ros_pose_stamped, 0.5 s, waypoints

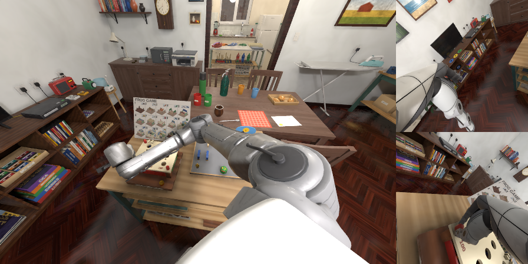R 664 -70 125, 3 -11 -99, 98 -18 5, 2, tips 16 37 134, 17 64 135, 7 47 71, -11 36 72. L 354 420 492, -1 0 -100, -97 -26 1, 104, tips 9 10 133, 25 -112 135, 6 -113 135, -11 -113 131. Base. Head -42 42. Camera 118 -54 719, 55 -50 -67, -67 -74 0
right_pose: {position: {x: 0.6637, y: -0.0696, z: 0.1251}, orientation: {x: 0.769, y: 0.636, z: -0.025, w: 0.053}}
right_gripper: {position: 0.0022}
right_thumb: {thumb_x: 0.0164, thumb_y: 0.0372, thumb_z: 0.1338}
right_index: {index_x: 0.0172, index_y: 0.0638, index_z: 0.1350}
right_middle: {middle_x: 0.0066, middle_y: 0.0473, middle_z: 0.0714}
right_ring: {ring_x: -0.0109, ring_y: 0.0357, ring_z: 0.0723}
left_pose: {position: {x: 0.3536, y: 0.4198, z: 0.4920}, orientation: {x: 0.793, y: -0.610, z: -0.002, w: 0.002}}
left_gripper: {position: 0.1037}
left_thumb: {thumb_x: 0.0088, thumb_y: 0.0099, thumb_z: 0.1331}
left_index: {index_x: 0.0249, index_y: -0.1125, index_z: 0.1348}
left_middle: {middle_x: 0.0065, middle_y: -0.1126, middle_z: 0.1353}
left_ring: {ring_x: -0.0114, ring_y: -0.1132, ring_z: 0.1313}
base: {forward: 0.0000, left: 0.0000, turn_left: 0.000}
head: {pan: -0.733, tilt: 0.734}

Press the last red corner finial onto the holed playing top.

right_pose: {position: {x: 0.6634, y: -0.0694, z: 0.1290}, orientation: {x: 0.769, y: 0.637, z: -0.024, w: 0.054}}
right_gripper: {position: 0.0050}
right_thumb: {thumb_x: 0.0159, thumb_y: 0.0346, thumb_z: 0.1332}
right_index: {index_x: 0.0179, index_y: 0.0651, index_z: 0.1352}
right_middle: {middle_x: 0.0065, middle_y: 0.0472, middle_z: 0.0719}
right_ring: {ring_x: -0.0109, ring_y: 0.0357, ring_z: 0.0724}
left_pose: {position: {x: 0.3524, y: 0.4199, z: 0.4920}, orientation: {x: 0.793, y: -0.610, z: -0.002, w: 0.002}}
